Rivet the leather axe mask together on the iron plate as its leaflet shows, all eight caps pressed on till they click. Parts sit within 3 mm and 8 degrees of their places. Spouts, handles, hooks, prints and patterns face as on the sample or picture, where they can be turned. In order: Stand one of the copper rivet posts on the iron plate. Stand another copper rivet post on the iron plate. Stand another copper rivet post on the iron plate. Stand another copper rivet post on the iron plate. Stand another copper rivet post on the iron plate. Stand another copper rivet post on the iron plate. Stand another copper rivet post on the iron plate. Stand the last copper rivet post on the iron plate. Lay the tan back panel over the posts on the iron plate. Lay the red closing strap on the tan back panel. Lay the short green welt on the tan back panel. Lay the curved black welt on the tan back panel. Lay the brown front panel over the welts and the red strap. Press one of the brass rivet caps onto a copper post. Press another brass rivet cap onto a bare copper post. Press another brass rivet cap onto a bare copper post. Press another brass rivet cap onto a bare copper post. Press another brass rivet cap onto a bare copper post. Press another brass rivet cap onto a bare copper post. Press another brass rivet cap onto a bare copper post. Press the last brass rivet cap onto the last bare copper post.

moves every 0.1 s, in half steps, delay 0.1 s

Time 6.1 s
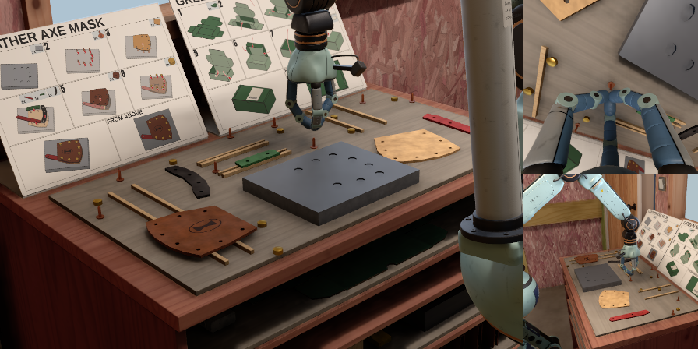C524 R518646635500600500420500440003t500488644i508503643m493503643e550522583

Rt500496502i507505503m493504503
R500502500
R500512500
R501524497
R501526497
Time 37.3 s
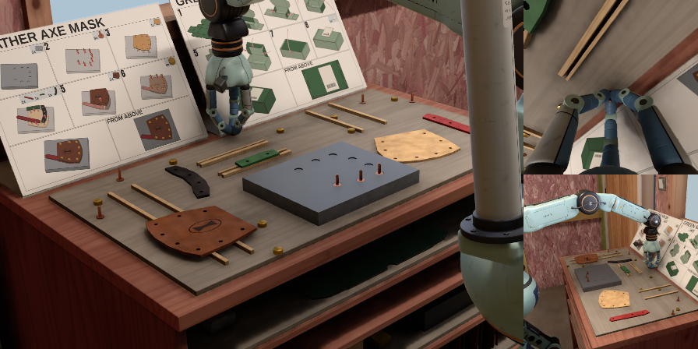C524 R480651652500600500422500562000t500491646i506504647m493504646e531558590

R552480452
R566480440
R576482432
R582484427
R582484427
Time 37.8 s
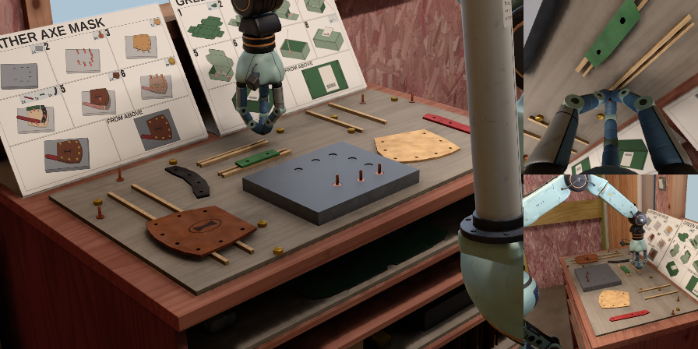C524 R496646637499600501422499562000t500491646i506504647m493504646e539533583

R581486425
R580488426
R580490428
R582492427
R582492427
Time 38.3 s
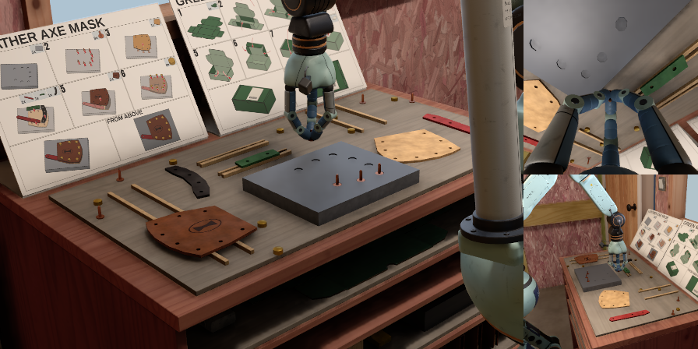C524 R518643616499600501421499562000t500491646i506504647m493504646e550514574

R579494428
R569496437
R556500448
R541504463
R527506476
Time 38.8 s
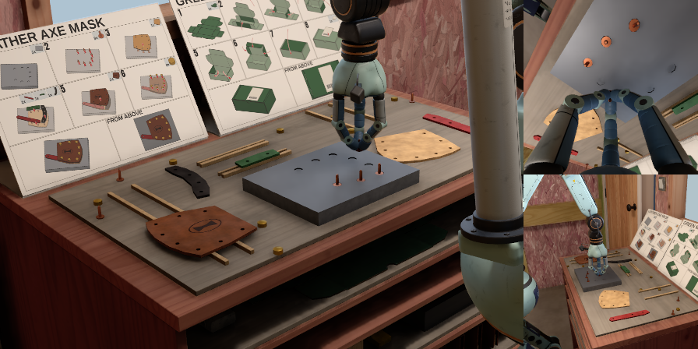C524 R537642599500600501421499562000t500491646i506504647m493504646e559503565

R514504488
hold
hold
hold
R498512501
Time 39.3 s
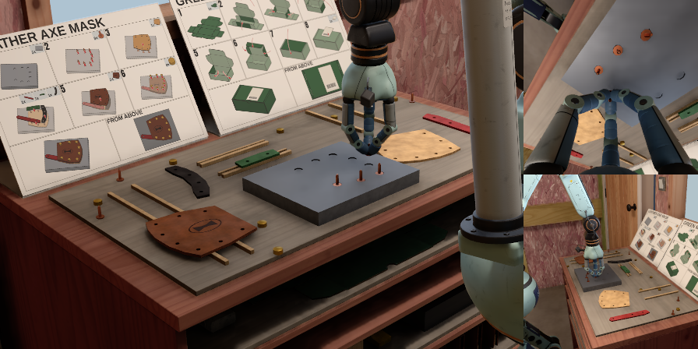C524 R539643597500600500421500562000t500491646i506504647m493504646e560502564

R500522500
R500522500
R501516502
R500510500
R500506500
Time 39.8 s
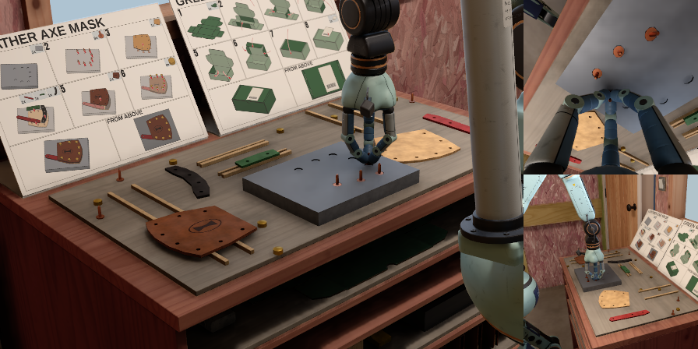C524 R539647597500600500422500562000t500491646i506504647m493504646e558505567

R500506500
hold
R500502500
hold
hold
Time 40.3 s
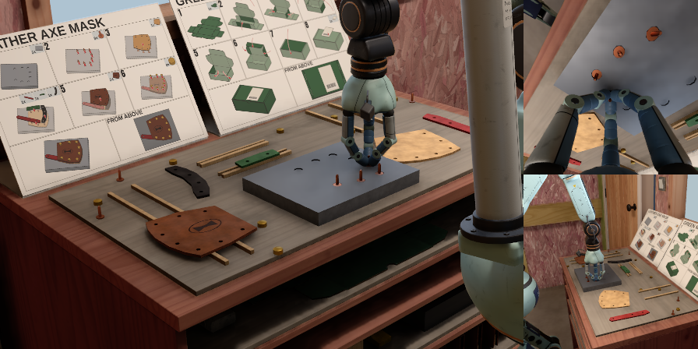C524 R539648597500600500421500562000t500491646i506504647m493504646e557506568

Rt500503499i496497498m504497498
Rt500499500i500499500m501500500
R500498500t500498500i502501500m498501500
Rt500496500i504502500m496502500
Rt500493499i508505499m493504499
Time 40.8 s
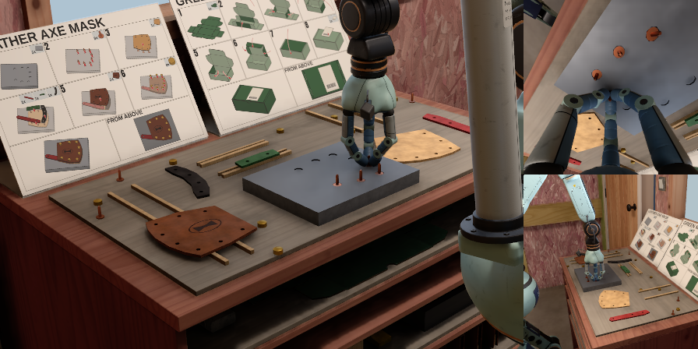C524 R539648597500600500421500562004t500489647i508504647m491505647e557505568

Rm494503500
Rt500496500i505503500
hold
hold
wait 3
R500490500
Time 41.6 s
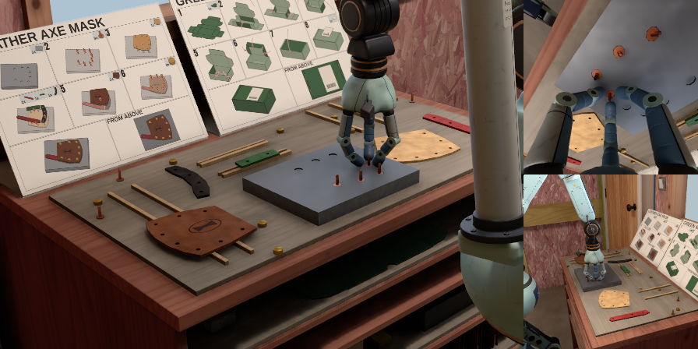C524 R539648597500600500421500562018t500483647i515508646m485508646e557505568

R502480504
R508476520
R515478541
R522484564
R527490582
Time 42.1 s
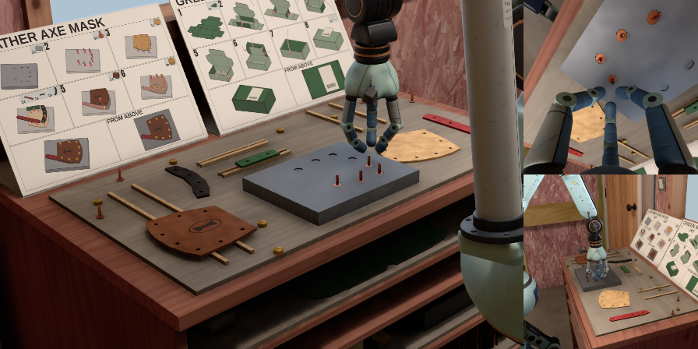C524 R542643603500600500421500562018t500483647i515508646m485508646e560503567

R533496590
R534498592
R533498595
R533498595
R534500592
